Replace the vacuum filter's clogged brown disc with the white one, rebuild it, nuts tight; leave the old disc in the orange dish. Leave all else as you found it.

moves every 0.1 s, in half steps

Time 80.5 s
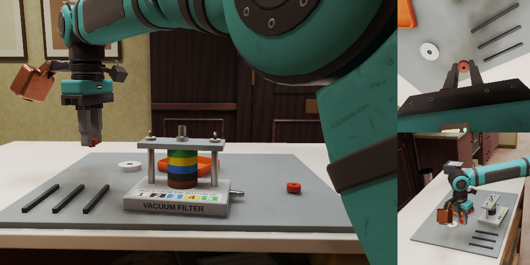C510 R444539413500600499467500406024

R446578536502546500500
R455578527502542500500
R472568519502534500500
R486554509500526500500
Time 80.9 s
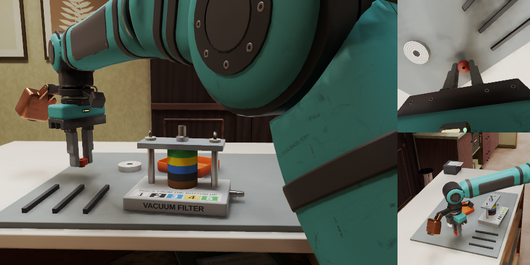C510 R437551417500600500447500415024

R495540505
R500530500
R502518500
hold
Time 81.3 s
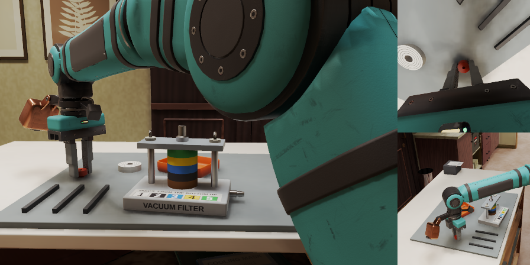C510 R436556417501600500443500418024

hold
R502498498
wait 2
R502498498500500500510
R502498498500500500503
